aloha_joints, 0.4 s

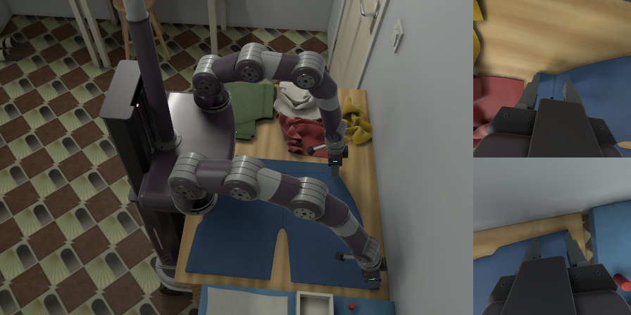R joints 10 70 16 58 15 16 -24, 635 -278 837, 36 1 -93, 1 -100 0, 49. L joints -8 59 17 84 -8 10 17, 520 129 835, 17 0 -99, 1 -100 0, 50. Torso joints 786. Base. Camera 250 -752 2140, -7 56 -83, 99 10 -1
[-0.141, 1.022, 0.294, 1.474, -0.147, 0.181, 0.289, 0.53, 0.182, 1.217, 0.276, 1.005, 0.257, 0.284, -0.422, 0.53, 0.786, 0.000, 0.000, 0.000]

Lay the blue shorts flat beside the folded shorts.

[-0.140, 1.069, 0.291, 1.442, -0.119, 0.168, 0.268, 0.53, 0.185, 1.258, 0.282, 0.970, 0.290, 0.267, -0.457, 0.53, 0.786, 0.000, 0.000, 0.000]
